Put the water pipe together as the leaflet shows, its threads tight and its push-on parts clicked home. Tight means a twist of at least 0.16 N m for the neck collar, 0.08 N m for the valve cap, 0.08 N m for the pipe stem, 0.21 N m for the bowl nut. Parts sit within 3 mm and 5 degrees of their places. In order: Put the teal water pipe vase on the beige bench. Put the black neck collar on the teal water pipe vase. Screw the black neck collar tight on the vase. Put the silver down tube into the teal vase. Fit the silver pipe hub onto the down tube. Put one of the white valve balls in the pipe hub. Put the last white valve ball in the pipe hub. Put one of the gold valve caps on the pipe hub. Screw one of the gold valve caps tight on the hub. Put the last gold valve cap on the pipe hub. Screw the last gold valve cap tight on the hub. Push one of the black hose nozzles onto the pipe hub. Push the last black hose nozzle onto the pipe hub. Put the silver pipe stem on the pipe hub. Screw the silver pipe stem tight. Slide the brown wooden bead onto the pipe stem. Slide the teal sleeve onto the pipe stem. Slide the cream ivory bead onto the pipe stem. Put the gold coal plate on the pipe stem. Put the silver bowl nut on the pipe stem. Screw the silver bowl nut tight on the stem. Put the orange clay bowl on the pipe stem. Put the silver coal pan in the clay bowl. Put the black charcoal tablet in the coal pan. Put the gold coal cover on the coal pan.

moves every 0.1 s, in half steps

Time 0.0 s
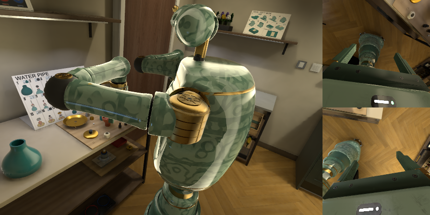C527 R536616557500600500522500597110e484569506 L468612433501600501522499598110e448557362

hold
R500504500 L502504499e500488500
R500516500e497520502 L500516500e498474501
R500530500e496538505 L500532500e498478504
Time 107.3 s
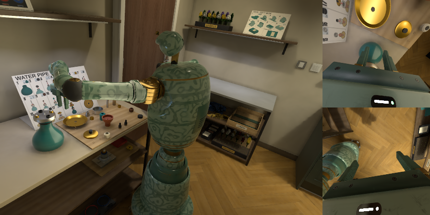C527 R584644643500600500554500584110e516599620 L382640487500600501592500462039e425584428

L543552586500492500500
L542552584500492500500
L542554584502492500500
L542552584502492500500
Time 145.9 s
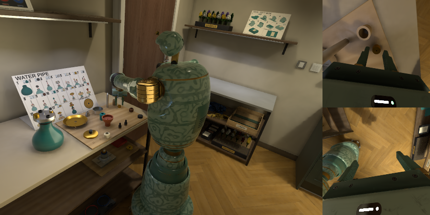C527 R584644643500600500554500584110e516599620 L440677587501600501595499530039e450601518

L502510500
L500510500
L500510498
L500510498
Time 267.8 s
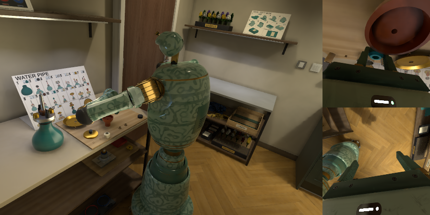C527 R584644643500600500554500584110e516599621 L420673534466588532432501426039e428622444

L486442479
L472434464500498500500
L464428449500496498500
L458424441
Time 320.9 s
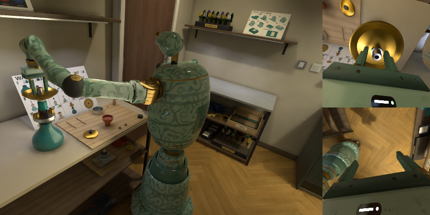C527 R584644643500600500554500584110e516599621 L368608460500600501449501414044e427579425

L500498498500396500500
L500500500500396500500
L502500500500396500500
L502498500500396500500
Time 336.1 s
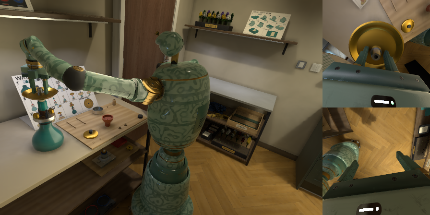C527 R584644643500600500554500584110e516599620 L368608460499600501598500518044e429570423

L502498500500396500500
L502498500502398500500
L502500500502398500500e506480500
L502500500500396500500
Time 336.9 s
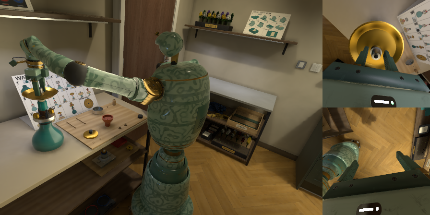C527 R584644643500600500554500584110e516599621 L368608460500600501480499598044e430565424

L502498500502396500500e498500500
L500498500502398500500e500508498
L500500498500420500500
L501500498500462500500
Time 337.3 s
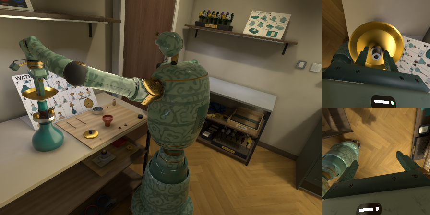C527 R584644643500600500554500584110e516599621 L368608460500600501425499566044e430566424

hold
L502498500500500500500
L500498500500500500460
L500500500500500500460
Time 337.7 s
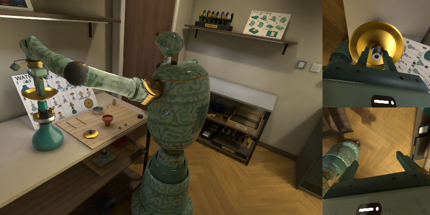C527 R584644643500600500554500584110e516599621 L368608460500600501424499565031e430565424

L500500500500500500461
hold
L502500500500510500500
L502500500500524500500
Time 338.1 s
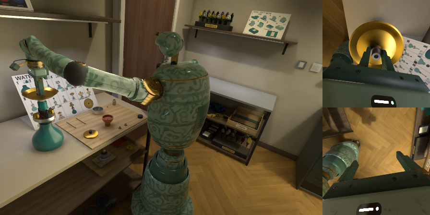C527 R584644643500600500554500584110e516599621 L368608460500600501428499569031e430565424

L502500500500548500500
L502500500500578500500
L500500500500594500500
L500500500500600500500
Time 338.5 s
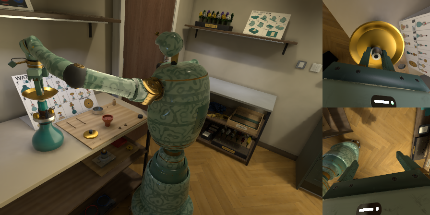C527 R584644643500600500554500584110e516599621 L368608460500600501479500598031e429568424

L502498500500602502500
L502498500502602501500
L500498500502600500500
L500498502500602500500
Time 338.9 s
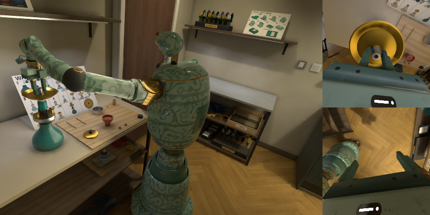C527 R584644643500600500554500584110e516599621 L368608460500600501554499584031e429572423

L500498502500602500500
L502498501500602500500
L502498501500600500500
L502498501500602500500
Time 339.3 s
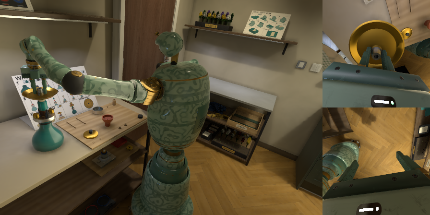C527 R584644643500600500554500584110e516599621 L368609460500600501598500522031e428575424

L500498502500602500500
L500498502500602500500
L502498501500600500500
L502498501500600500500
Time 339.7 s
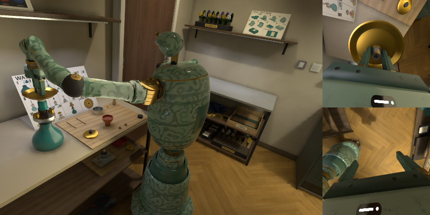C527 R584644643500600500554500584110e516599621 L368609460500600501585501447031e427578424

L502496501500602500500
L502496501500602500500
L502496501500602500500e499502502
L502496501500600500500
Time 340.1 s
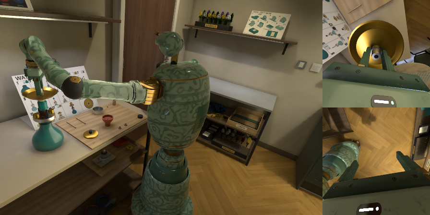C527 R584644643500600500554500584110e516599621 L368609460500600501523501403031e426581425

L502496501500602500500e500496500
L502496501500602500500
L502496500500602500500e500498500
L502496500500602500500
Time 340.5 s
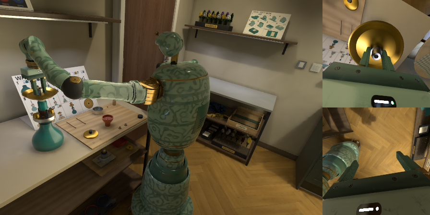C527 R584644643500600500554500584110e516599621 L368609460500600501448501415031e426581425

L504496499500602500500e500498500
L502496501498602500500
L502496500498578500500
L502496500500538500500
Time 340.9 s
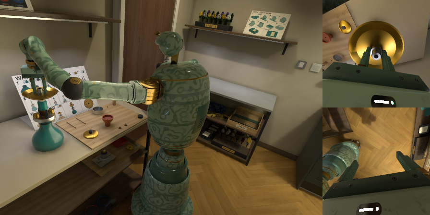C527 R584644643500600500554500584110e516599620 L368609460500600501407501462031e426582426

hold
hold
L502496500500498500513
hold
hold
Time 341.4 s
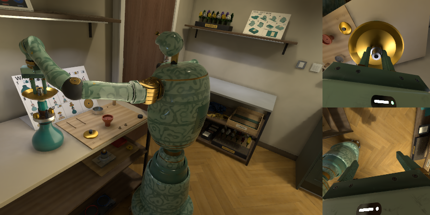C527 R584644643500600500554500584110e516599620 L368609460500600501407501463031e426582426

hold
hold
hold
L502500500500494500500
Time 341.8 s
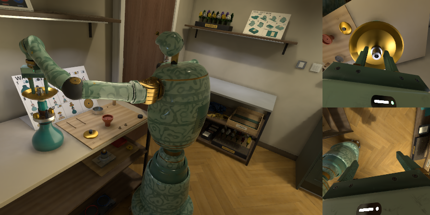C527 R584644643500600500554500584110e516599620 L368608460500600501407501463044e426582426

L500500500500458500500
L500500500500420500500
L502498500500404500500
L501498498500400500500
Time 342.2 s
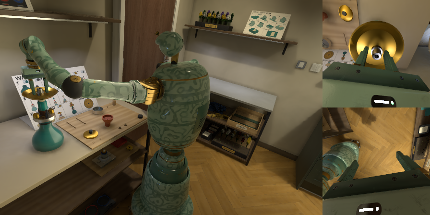C527 R584644643500600500554500584110e516599620 L368609460500600501436501423044e426580425

L501500498500400500500
L502500500500402500500
L502498500500400500500
L500498500500400502500
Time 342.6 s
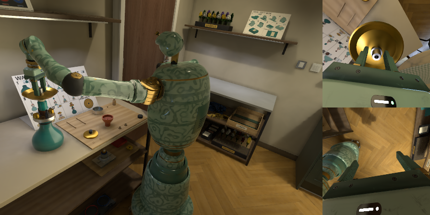C527 R584644643500600500554500584110e516599620 L368609460500600501508501400044e427577424

L500500500500402500500
L502500500500402500500
L502498500500402500500
L501498498500400500500e508480498
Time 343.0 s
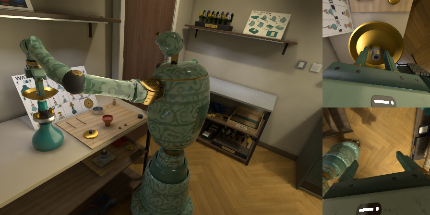C527 R584644643500600500554500584110e516599620 L368609460500600501574501433044e428574424

L501498498500400500500
L502498500500402500500
L500500500500402500500
L500500500502408500500
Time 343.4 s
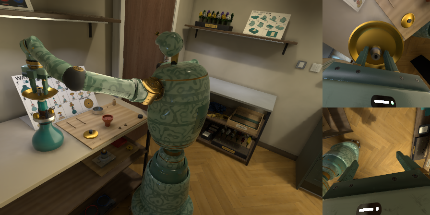C527 R584644643500600500554500584110e516599621 L368609460500600501600500503044e429570423

L502498500502442500500
L502498500500480500500
hold
L500500500500502500460
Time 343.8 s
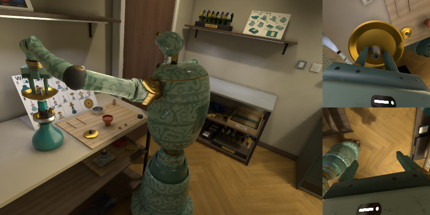C527 R584644643500600500554500584110e516599621 L368608460500600501596500529044e429570423

L502500500500502500460
L502498500500500500460
L502498500500500500490
L502498500500502500490
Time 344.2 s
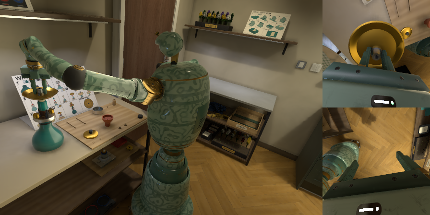C527 R584644643500600500554500584110e516599621 L368609460500600501596500528031e429570423

L502498500500516500490
L502500500500534500500
L502500500500560500500
L502500500500582500500
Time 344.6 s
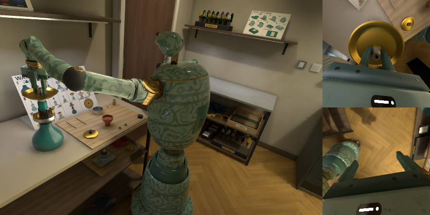C527 R584644643500600500554500584110e516599621 L368609460500600501600500494031e429571423

L502500500500590500500
L502500500500592500500
L502500500500592500500e501510498
L502500500500592500500
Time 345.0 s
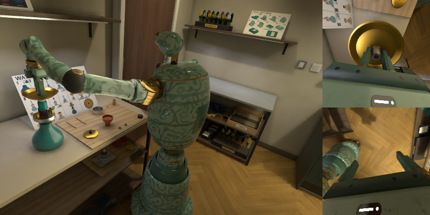C527 R584644643500600500554500584110e516599621 L368609460500600501572501431031e428573424

L502500500500592500500
L500500500500592500500
L500500500500592500500
L502500500500590502500
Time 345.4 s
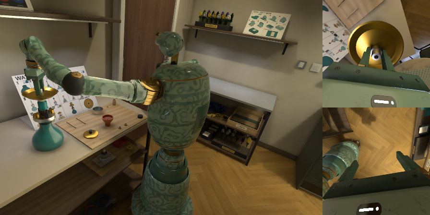C527 R584644643500600500554500584110e516599621 L368609460500600500510500400031e427576424

L502500500500576502500
L500500500500560500500
L500500502500546500500
L502500501500536500500
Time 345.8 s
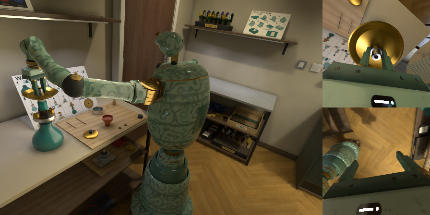C527 R584644643500600500554500584110e516599621 L368609460499600501468500405031e427579424

L502500500502524500500
L502500500502516500500
L502500501500512500500
L500500502500510500500
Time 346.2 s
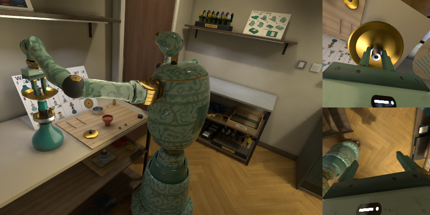C527 R584644643500600500554500584110e516599621 L368609460499600501458501409031e427579424

L500500500500510500500
L502500500500510500500
L502500500500508500500
hold
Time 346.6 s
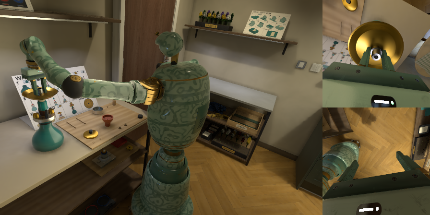C527 R584644643500600500554500584110e516599621 L368609460499600501454501411031e427579424

hold
hold
L500500502500502500513
hold
hold
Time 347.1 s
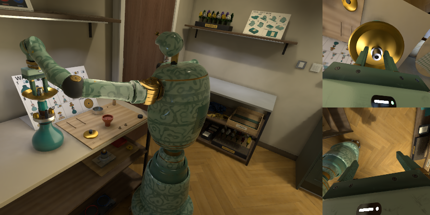C527 R584644643500600500554500584110e516599621 L368609461500600501453501412044e427580425

hold
L501498498
hold
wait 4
L500502498
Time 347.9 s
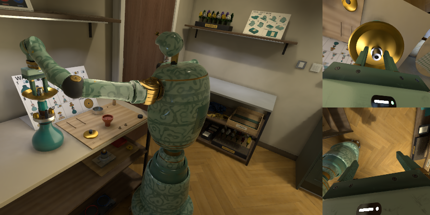C527 R584644643500600500554500584110e516599621 L368609460499600501453501412044e427580424

hold
hold
hold
L502478500
